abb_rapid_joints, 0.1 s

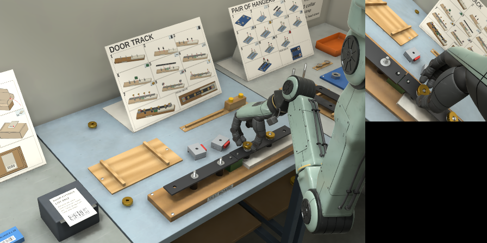R joints 24 -1 119 25 -89 -38, 507 -84 938, 0 0 -100, 94 34 0, 27, tips 18 31 149, 31 77 149, 8 77 150, -14 52 68. Torso joints 736. Base. Camera -393 662 1812, 71 -41 -57, -48 -88 4
MoveAbsJ [24.3,-1.0,118.7,24.7,-89.5,-38.0], vmax, fine, tool0;
g_MoveTo 26.7;
Set_thumb [18.0,30.9,149.1];
Set_index [30.9,76.6,149.4];
Set_middle [8.0,76.7,149.9];
Set_ring [-14.2,51.6,67.7];
Set_torso [735.7];
Set_base [0.0,0.0,0.0];

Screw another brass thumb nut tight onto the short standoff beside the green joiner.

MoveAbsJ [23.9,-0.7,118.3,24.6,-89.1,-37.8], vmax, fine, tool0;
g_MoveTo 36.1;
Set_thumb [19.0,26.3,148.1];
Set_index [30.9,85.2,149.4];
Set_middle [8.0,85.3,149.9];
Set_ring [-14.2,50.6,72.2];
Set_base [0.1,0.0,0.0];
